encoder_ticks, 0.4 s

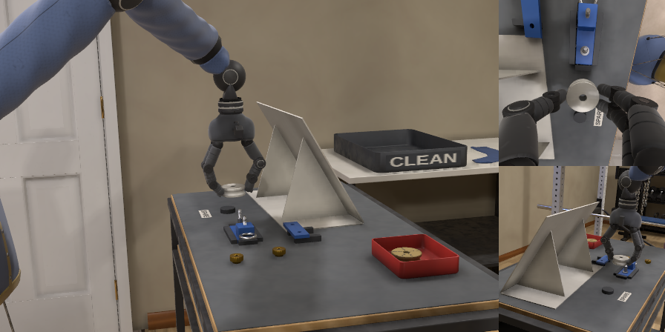R joints 132 0 -114 94 -63 39 -6, 686 197 113, 0 0 -100, -98 -18 0, 50, tips 0 -37 176, 15 36 178, -15 36 178. Torso joints 461. Camera 720 -1333 464, 0 98 -20, 100 -1 -3
3544,2045,752,3117,1332,2497,1985,50,0,-37,176,15,36,178,-15,36,178,461

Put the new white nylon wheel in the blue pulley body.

3554,2109,717,3164,1342,2488,1953,36,0,-29,175,15,30,177,-15,30,177,461
